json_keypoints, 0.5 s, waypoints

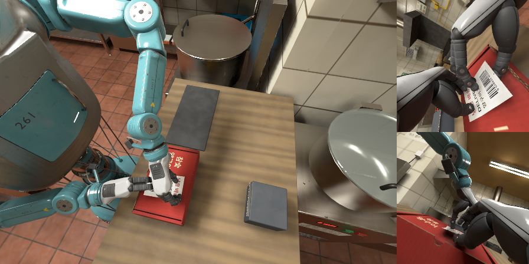R 430 -76 100, 69 42 -59, 65 0 76, 24, tips 14 26 124, 21 65 126, 4 65 125. L 501 -74 91, 34 7 -94, -33 94 -5, 33, tips 15 -22 124, 21 -70 126, 4 -71 125. Camera 605 -188 649, -12 50 -85, 97 23 -1
{"right": {"points": [346.6, -126.3, 170.1, 415.5, -75.9, 83.0, 443.7, -75.7, 116.3], "thumb": [13.7, 26.2, 123.8], "index": [21.5, 64.7, 125.5], "middle": [4.4, 64.9, 125.0]}, "left": {"points": [460.3, -82.0, 204.1, 492.4, -48.9, 90.1, 509.8, -99.3, 92.9], "thumb": [14.9, -22.3, 124.3], "index": [20.9, -70.2, 125.6], "middle": [4.3, -71.4, 125.0]}}

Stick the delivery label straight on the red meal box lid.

{"right": {"points": [324.1, -127.8, 172.2, 391.1, -77.2, 83.2, 422.3, -77.1, 119.8], "thumb": [16.8, 23.1, 124.9], "index": [21.5, 64.9, 125.5]}, "left": {"points": [460.7, -81.7, 201.9, 492.3, -47.0, 88.1, 510.4, -98.9, 90.6], "thumb": [15.3, -22.2, 124.3], "index": [21.4, -73.8, 125.9], "middle": [4.4, -71.1, 125.1]}}
